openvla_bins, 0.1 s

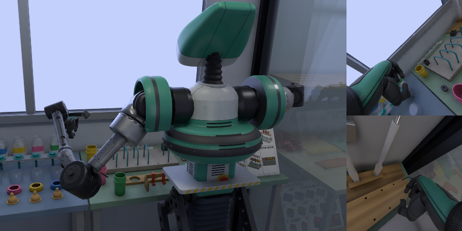R 283 77 1764, -15 97 16, 62 -3 78, 9, tips 17 30 106, 18 65 108, 6 43 74, -10 40 66, -21 39 60. L -414 79 1398, -6 81 58, -2 58 -81, 6, tips 18 -32 106, 18 -63 108, 7 -43 74, -10 -40 66, -21 -39 60. Base. Camera 724, 6 -95 -31

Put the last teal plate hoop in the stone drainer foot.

141 126 134 127 148 135 25 128 128 128 128 128 128 128 128 128 128 128 128 128 128 128 128 128 128 128 128 128 17 128 128 128 128 128 128 128 128 128 128 128 128 128 128 128 128 128 128
